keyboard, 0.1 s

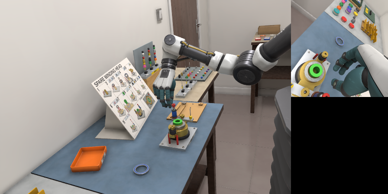R 44 415 944, 0 100 -1, -47 -1 -88, 15, tips 15 32 124, 24 62 125, 6 62 125, -10 40 66, -21 39 59. Base. Camera 567, -5 37 93, 99 13 0

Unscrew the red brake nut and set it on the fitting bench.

> d1 w2 e6 z6
